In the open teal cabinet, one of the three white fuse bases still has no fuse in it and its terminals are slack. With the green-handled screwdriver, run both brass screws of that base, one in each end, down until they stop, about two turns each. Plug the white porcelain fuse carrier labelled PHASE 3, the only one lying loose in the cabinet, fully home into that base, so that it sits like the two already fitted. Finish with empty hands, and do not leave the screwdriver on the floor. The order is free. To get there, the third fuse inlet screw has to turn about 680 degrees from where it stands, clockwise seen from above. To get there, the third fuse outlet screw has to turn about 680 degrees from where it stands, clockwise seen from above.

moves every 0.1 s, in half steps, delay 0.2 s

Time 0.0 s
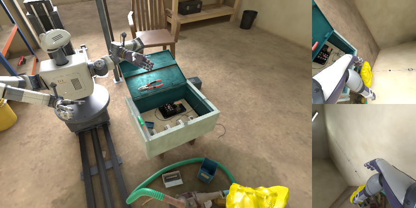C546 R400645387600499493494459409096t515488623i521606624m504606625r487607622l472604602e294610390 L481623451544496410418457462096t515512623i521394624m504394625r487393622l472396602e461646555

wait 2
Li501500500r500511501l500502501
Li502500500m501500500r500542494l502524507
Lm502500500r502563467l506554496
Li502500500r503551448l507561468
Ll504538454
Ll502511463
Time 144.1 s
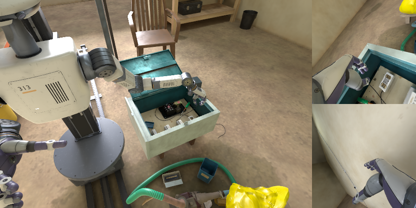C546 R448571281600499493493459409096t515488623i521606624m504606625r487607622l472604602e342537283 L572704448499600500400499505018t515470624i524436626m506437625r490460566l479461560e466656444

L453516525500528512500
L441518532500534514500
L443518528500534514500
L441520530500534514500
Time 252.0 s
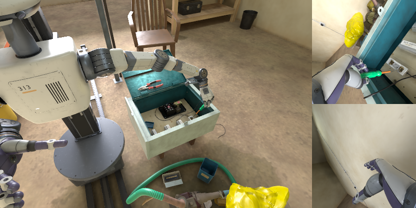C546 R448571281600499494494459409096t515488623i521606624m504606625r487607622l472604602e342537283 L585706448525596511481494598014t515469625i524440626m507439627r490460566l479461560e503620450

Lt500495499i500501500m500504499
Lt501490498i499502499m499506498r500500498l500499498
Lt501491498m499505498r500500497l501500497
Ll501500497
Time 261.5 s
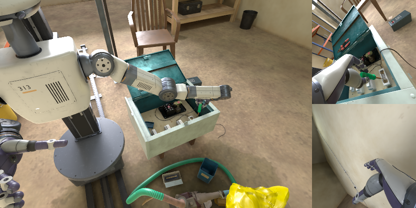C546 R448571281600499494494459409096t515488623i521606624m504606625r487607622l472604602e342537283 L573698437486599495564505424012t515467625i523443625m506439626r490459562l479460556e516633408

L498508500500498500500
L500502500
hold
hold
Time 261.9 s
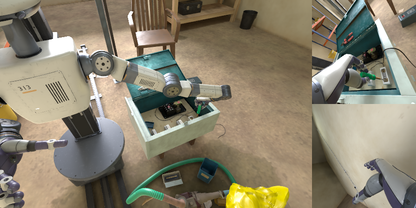C546 R448571281600499494494459409096t515488623i521606624m504606625r487607622l472604602e342537283 L572700436487599494569505428012t515467625i523443625m506439626r490459562l479460556e518629408

hold
L500500498t499495499
L500500494t499495498m500504498
L500502494
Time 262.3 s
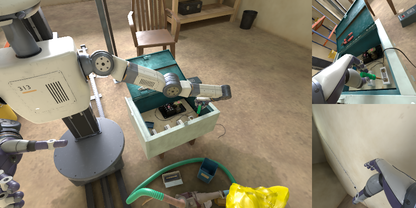C546 R448571281600499494494459409096t515488623i521606624m504606625r487607622l472604602e342537283 L572700436487599494569505428012t515467625i523443625m506439626r490459562l479460556e518629407

Lr500500499l500500499
L500504500t500495499i500501500
L500504502
L500504502
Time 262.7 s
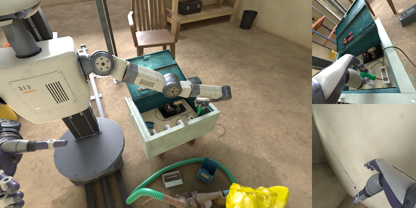C546 R448571281600499494494459409096t515488623i521606624m504606625r487607622l472604602e342537283 L572701435487599494569505428011t514467624i523443625m506439626r490459561l479460555e518629407

L500502500
hold
hold
L500502500
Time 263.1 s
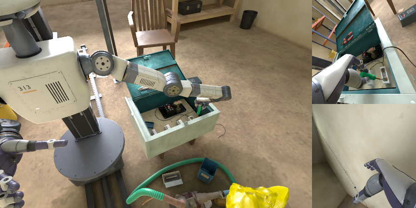C546 R448571281600499494494459409096t515488623i521606624m504606625r487607622l472604602e342537283 L572701435487599494569505428011t515467625i523443625m506439626r490459561l479460555e519628407

hold
hold
L500496500
L500494500
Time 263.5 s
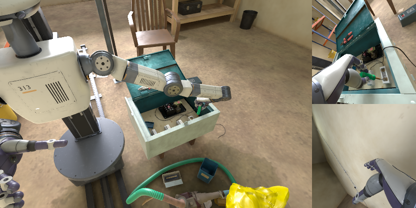C546 R448571281600499494494459409096t515488623i521606624m504606625r487607622l472604602e342537283 L572701436487599494569505428011t515467625i523443625m506439626r490459561l479460555e519628407

L500494502
L500498504
L500502504
L500504502
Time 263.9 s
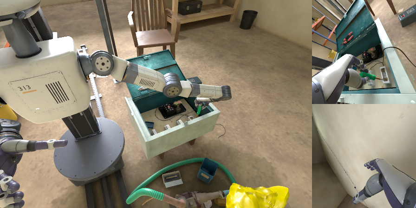C546 R448571281600499494494459409096t515488623i521606624m504606625r487607622l472604602e342537283 L572701436487599494569505428011t515467625i523443625m506439626r490459561l479460555e518629407

L500504502
L500504500
L500502500
hold
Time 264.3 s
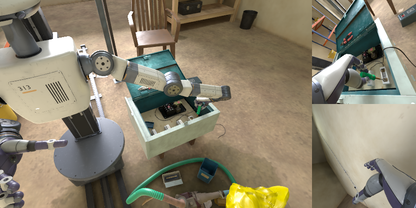C546 R448571281600499494494459409096t515488623i521606624m504606625r487607622l472604602e342537283 L572701436487599494569505428011t515467625i523443625m506439626r490459561l479460555e519628407

hold
hold
L502502498500514500500
L502502498500530500500
L500502498500550500500
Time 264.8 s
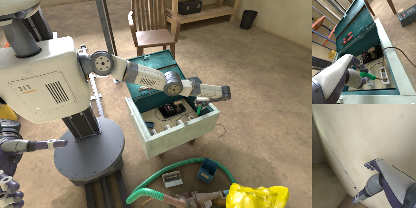C546 R448571281600499494494459409096t515488623i521606624m504606625r487607622l472604602e342537283 L573701436487599494567505425011t515467625i523443625m506439626r490459561l479460555e518630407

L498502496500566500500i500502499m500503499
L496502494500578500500
L498502494500584500500e417570550
L498502496500588500500
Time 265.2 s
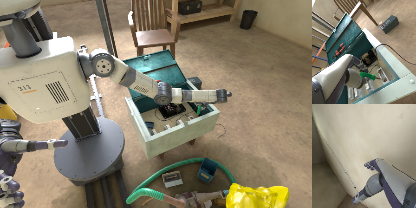C546 R448571281600499494494459409096t515488623i521606624m504606625r487607622l472604602e342537283 L572702436486599499536505407011t515467625i523444625m506439626r490459561l479460555e508644408

L496502496500590500500
L494502496500590500500
L494502496500590500500
L496502498500590500500
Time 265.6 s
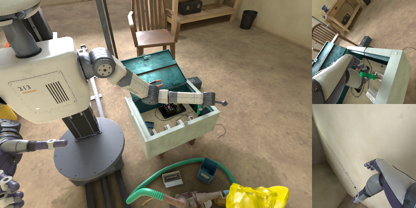C546 R448571281600499494494459409096t515488623i521606624m504606625r487607622l472604602e342537283 L572702435489599509466505406011t515467625i523444625m506439626r490459561l479460555e487658423

L496502500498590500500e431488588
L494502500498590500500
L494500500498590500500
L494502500498590498500
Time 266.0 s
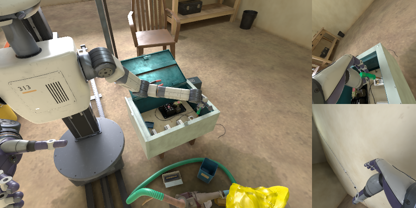C546 R448571281600499494494459409096t515488623i521606624m504606625r487607622l472604602e342537283 L571702435496599515416504446011t515467625i523444625m506439626r490459561l479460555e473656440

L496502504498590498500e469434589
L496500504498588500500
L498502504498586500500
L498502504498580500500
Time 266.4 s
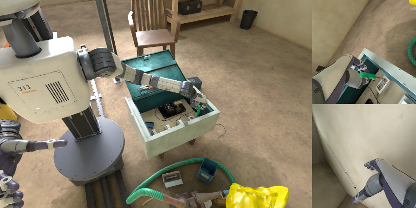C546 R448571281600499494494459409096t515488623i521606624m504606625r487607622l472604602e342537283 L570702435505599514400504506011t515467625i523444625m506439626r490459561l479460555e466644458

L498500506498566500500t501495498e527424541
L500500508498558500500e522460517
L502500506498558500500e516494496
L502500506498560500500e513530476
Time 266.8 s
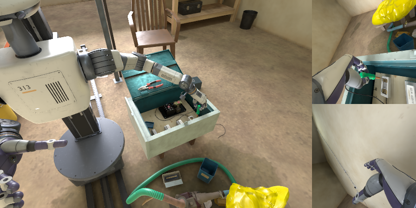C546 R448571281600499494494459409096t515488623i521606624m504606625r487607622l472604602e342537283 L570702435511599510416504554011t515467624i523444625m506439626r490459561l479460555e471628467

L502500502498564500500e515550462
L500500502498572500500
L502500504500580500500
L502498504500576498500
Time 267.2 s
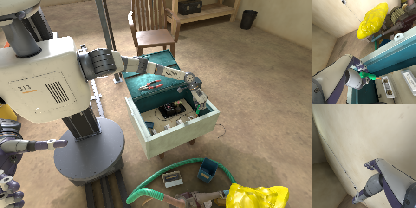C546 R448571281600499494494459409096t515488623i521606624m504606625r487607622l472604602e342537283 L570702436513599503449504586011t515467624i523444625m506439626r490459561l479460555e475635461

L502498502500556498500
L500498502500534500500
hold
L500500502502504502500
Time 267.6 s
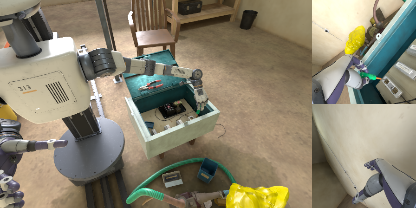C546 R448571281600499494494459409096t515488623i521606624m504606625r487607622l472604602e342537283 L570702436515599497486505599011t515467624i523444625m506439626r490459561l479460555e485634456

hold
L502500500
hold
L500492500
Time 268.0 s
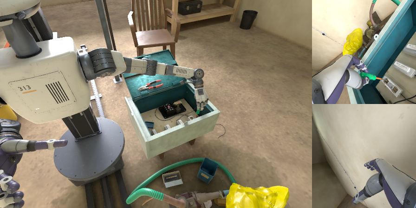C546 R448571281600499494494459409096t515488623i521606624m504606625r487607622l472604602e342537283 L570702436514599497490504599011t515467624i523444625m506439626r490459561l479460555e488633455

L500476500
L496468500500496496500
L486476500500492492500
L484488498500470492500
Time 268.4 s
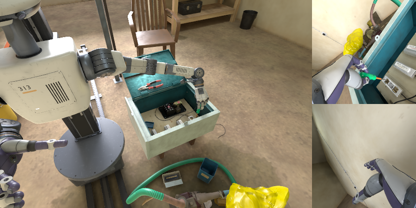C546 R448571281600499494494459409096t515488623i521606624m504606625r487607622l472604602e342537283 L570699436514599497490504599011t515467624i523444625m506439626r490459561l479460555e487632456

L494496496500438496500
L502498492500418498500
L504500492500414498500e434526510
L506500492500416498500e444548486
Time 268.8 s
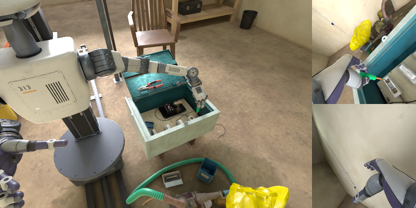C546 R448571281600499494494459409096t515488623i521606624m504606625r487607622l472604602e342537283 L569696436517598505453504588011t515467624i523444625m506439626r490459561l479460555e473634463

L508500492500416498500e459556473
L508498492500416500500e473558461
L510498494500414498500e486570440
L512500496500408498500
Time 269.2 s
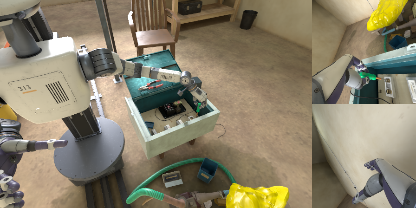C546 R448571281600499494494459409096t515488623i521606624m504606625r487607622l472604602e342537283 L569696435514598513416505554011t515467624i523444625m506439626r490459561l479460555e465641461

L512502496502404500500
L512500498502404502500i500501500m500504499
L512500500502406502500
L510500502502408502500
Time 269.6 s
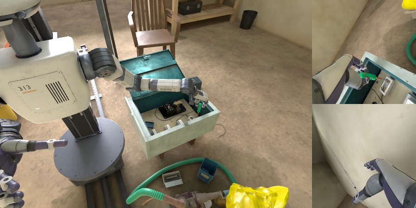C546 R448571281600499494494459409096t515488623i521606624m504606625r487607622l472604602e342537283 L571696434504598518400505492011t515467624i523444625m506439626r490459561l479460555e464656445

L508500502502428502500
L506500500502452500500
L502502500502476502500
L500500500502490502500
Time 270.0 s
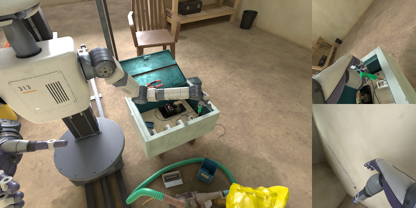C546 R448571281600499494494459409096t515488623i521606624m504606625r487607622l472604602e342537283 L573696435493598517422505437011t515467624i523443625m507439626r490459561l479460555e476663425

hold
hold
hold
L500502500500484498500t499496499
L500502502498464496500
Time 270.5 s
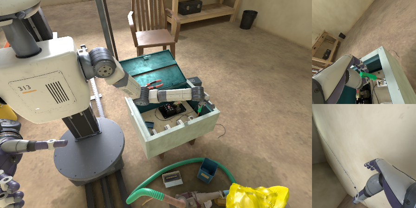C546 R448571281600499494494459409096t515488623i521606624m504606625r487607622l472604602e342537283 L573696435492598517425505434011t515467624i523443625m507439626r490459561l479460555e477663424

L502502504496434494500e545494451
L502502506496408490500l500500501
L502502506498394488500i500500499r500500501
L500502506500392488500
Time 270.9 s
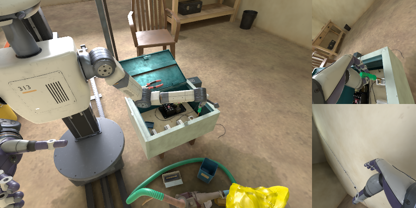C546 R448571281600499494494459409096t515488623i521606624m504606625r487607622l472604602e342537283 L573696435491599513444506417011t515467624i523444625m507439626r490459561l479460555e481662418

L498502506502392490500
L496502506502396492500t500496500i500500501
L498502504502406496500
L500502504502416498500
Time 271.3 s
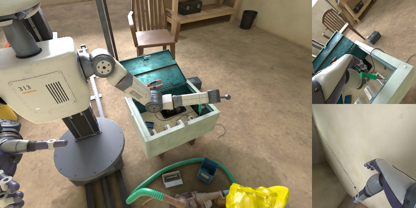C546 R448571281600499494494459409096t515488623i521606624m504606625r487607622l472604602e342537283 L573697436493600505527507404011t515467624i524443624m507439626r490459562l478460556e502651402

L498500504502434500500
L498500502500454500500
L498500500500476500500
hold
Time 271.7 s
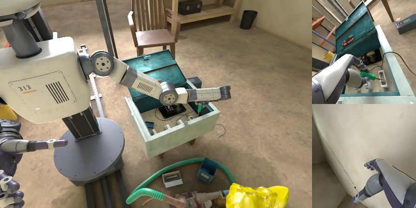C546 R448571281600499494494459409096t515488623i521606624m504606625r487607622l472604602e342537283 L572698437492600502573507432011t515467625i524443625m507439626r490459562l478460556e516633403

hold
hold
L498502500496504502500t500495498i500501499
L498504498494506502500
